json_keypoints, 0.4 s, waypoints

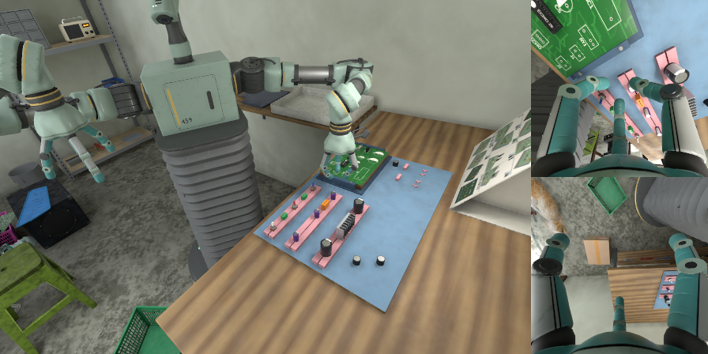R 354 -281 318, 0 0 -100, 0 100 0, 142, tips 0 -82 147, 71 41 147, -71 41 147. L 376 383 100, 1 0 -100, 84 54 1, 34, tips 0 25 147, 21 -13 147, -22 -13 146. Base. Camera 996 19 624, -79 16 -59, 28 95 -12
{"right": {"points": [354.6, -281.1, 438.0, 354.4, -362.1, 318.0, 354.4, -200.0, 318.0], "thumb": [0.0, -81.8, 146.7], "index": [70.7, 40.8, 146.7], "middle": [-70.7, 40.8, 146.7]}, "left": {"points": [374.6, 382.6, 220.0, 398.2, 397.6, 100.2, 353.0, 368.3, 99.8], "thumb": [0.0, 25.1, 146.8], "index": [21.4, -12.6, 146.5], "middle": [-21.6, -12.6, 146.5]}, "base": [0.0, 0.0, 0.000]}

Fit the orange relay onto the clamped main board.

{"right": {"points": [354.6, -281.8, 437.9, 354.5, -362.7, 317.8, 354.5, -200.6, 318.0]}, "left": {"points": [427.1, 309.4, 207.6, 449.8, 324.4, 87.7, 404.6, 295.1, 87.5], "thumb": [0.0, 25.8, 146.7], "index": [21.6, -12.6, 146.3], "middle": [-21.3, -12.6, 146.4]}, "base": [-0.1, -0.1, 0.000]}
